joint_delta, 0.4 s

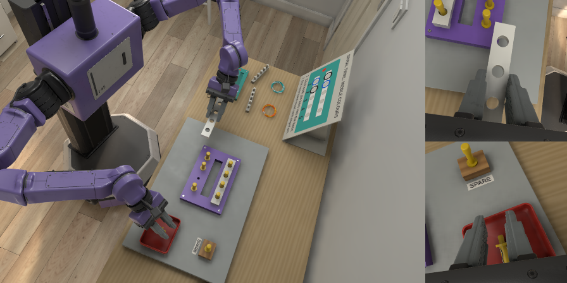R joints 125 69 57 114 -93 -66 -110, 593 -312 69, 66 0 -75, 0 -100 0, 26. L joints 123 48 68 107 108 67 -47, 498 77 117, 12 -53 -84, -98 -21 0, 27. Torso joints 572. Base. Camera 745 -526 1057, -18 47 -86, 83 54 12

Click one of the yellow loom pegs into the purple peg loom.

R476358556306660466400507 L500500500499500500499488 B500500500
